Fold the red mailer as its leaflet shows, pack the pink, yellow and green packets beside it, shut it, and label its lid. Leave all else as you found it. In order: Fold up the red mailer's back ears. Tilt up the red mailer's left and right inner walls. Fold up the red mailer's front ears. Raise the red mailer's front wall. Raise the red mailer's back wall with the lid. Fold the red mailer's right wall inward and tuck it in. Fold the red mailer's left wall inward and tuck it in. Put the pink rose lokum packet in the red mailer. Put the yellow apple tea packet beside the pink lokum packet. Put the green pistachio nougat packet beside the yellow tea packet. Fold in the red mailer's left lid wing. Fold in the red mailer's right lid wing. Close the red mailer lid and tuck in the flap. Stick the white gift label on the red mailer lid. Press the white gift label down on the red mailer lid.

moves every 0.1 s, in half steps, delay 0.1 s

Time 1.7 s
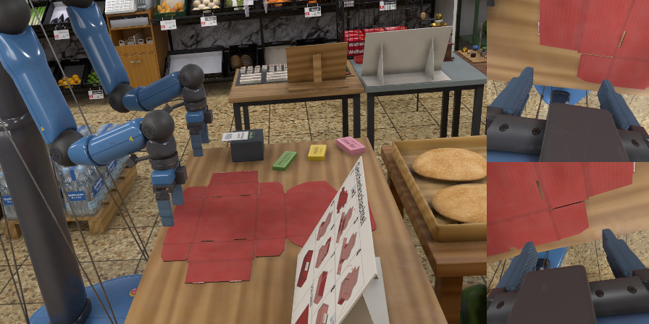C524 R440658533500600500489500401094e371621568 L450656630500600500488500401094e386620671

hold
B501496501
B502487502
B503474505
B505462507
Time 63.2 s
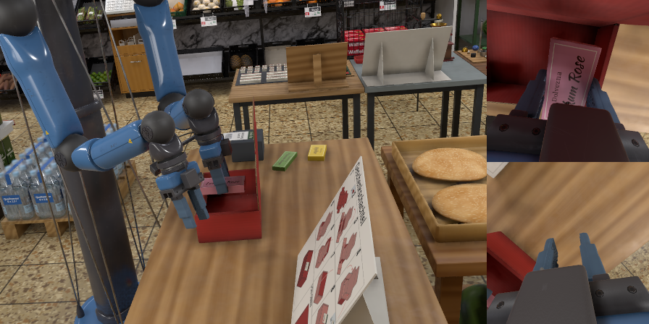C524 R458651508527594480440500420034e378621559 L472656556516599500496500400058e435620628

hold
hold
hold
hold
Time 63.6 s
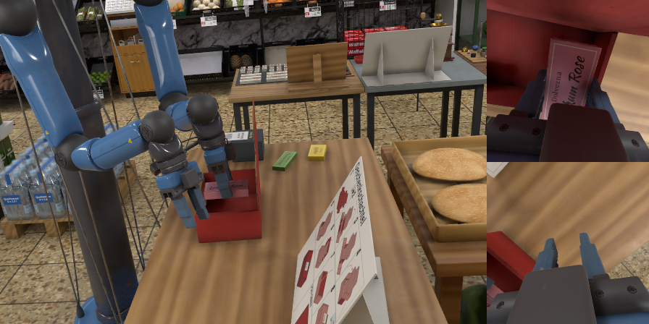C524 R458651508527594480440500420034e378621559 L473657556516599500499501400058e435619627

L501500497
hold
hold
hold
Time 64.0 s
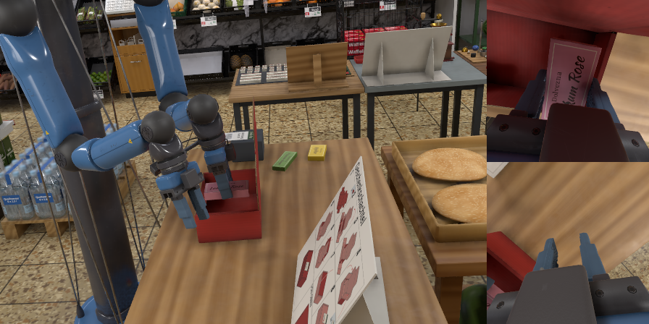C524 R458651508527594480440500420034e378621559 L473657555516599500499501400058e435619627

L500520500498500501500
L500546500
L500572500
L499586498
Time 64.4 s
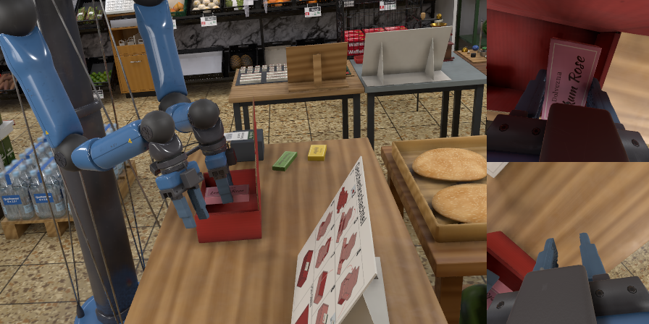C524 R458651508527594480440500420034e378621559 L473664555516599500499500400058e435620628

L498586501
L498574501
L500548500
L500524500500500500505
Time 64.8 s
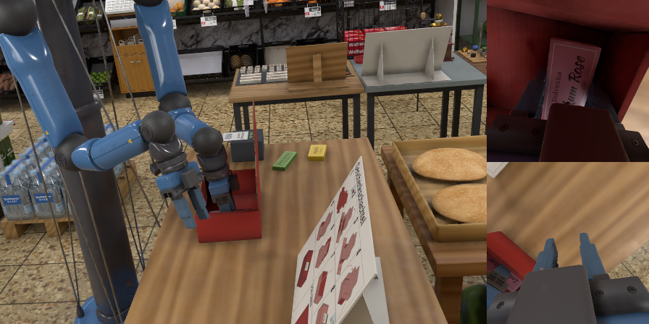C524 R458651508527594480440500420034e378621559 L473680555516599500499500400058e434620629

hold
hold
hold
hold
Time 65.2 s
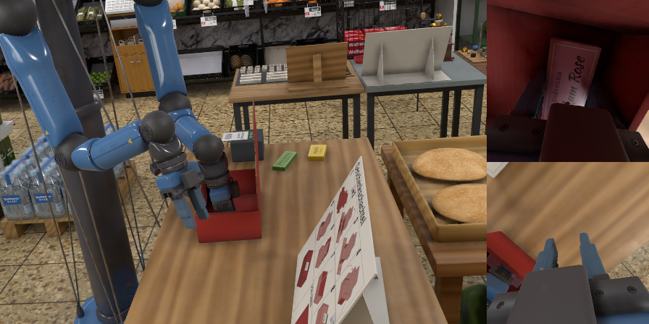C524 R458651508527594480440500420034e378621559 L473683555516599500499500400063e435620629

hold
hold
hold
L499500503
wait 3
L500472500
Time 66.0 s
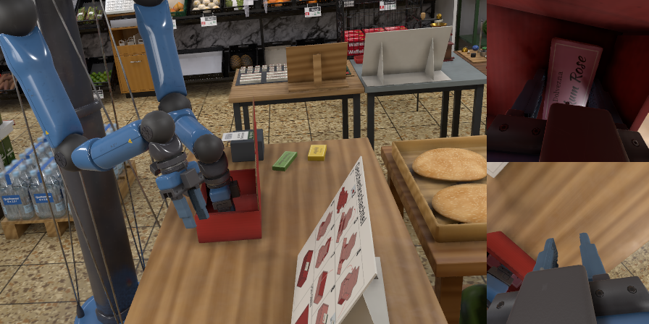C524 R458651508527594480440500420034e378621559 L473683555515599500499500400063e434620629

L500444500
L500428500
L498424501
L500422500
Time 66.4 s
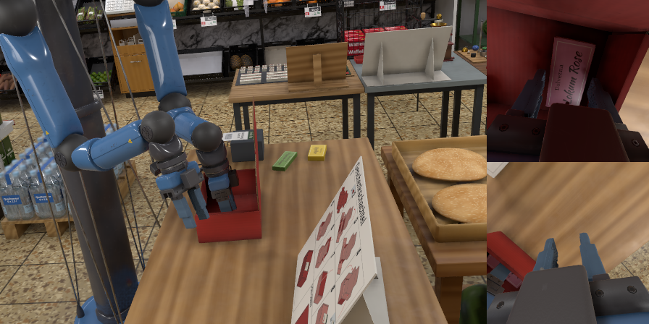C524 R458651508527594480440500420034e378621559 L473673555516599500499500400063e434620629

L502420499499502498500
L508408497490508492500
L511406505483514489524
L500450550493516497500
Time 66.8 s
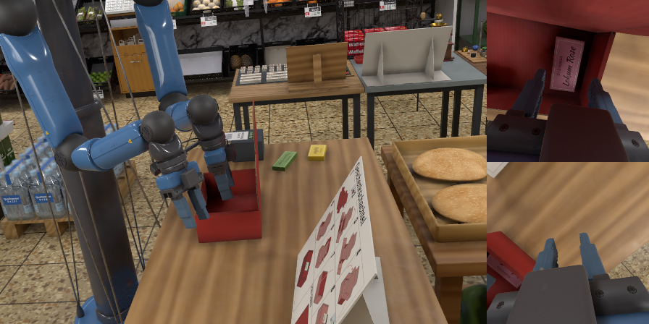C524 R458651508527594480440500420034e378621559 L474652555519598494494495400063e435620630

L486498598505512504500
L481524619510504508500
L483530622508494509500
L487526621506484508500
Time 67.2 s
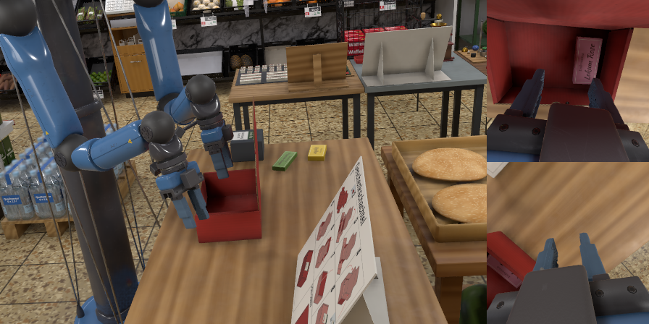C524 R458651508527594480440500420034e378621559 L472650572516598494488496401072e430624642

L490520622503476508500
L494510621501466504500
L497500622499456503500
L502490619498444501500
